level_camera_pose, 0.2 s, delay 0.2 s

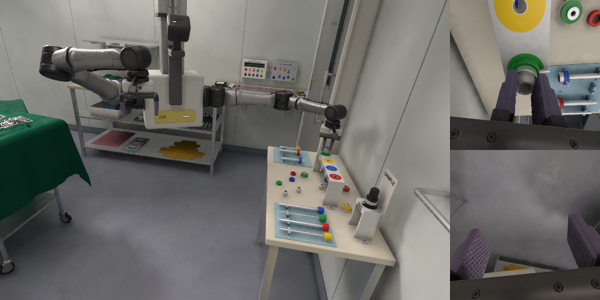R -270 280 850, 0 100 0, -94 0 -33, 94. L 543 496 1158, 1 100 -1, -91 1 41, 21. Base. Camera 1464, 3 43 90, 100 -7 0
R432570462500600500406500467094 L636624540501600499409501541021 B500500500

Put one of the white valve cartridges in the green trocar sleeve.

R432570463500600500406500467094 L635627540501600500409501541000
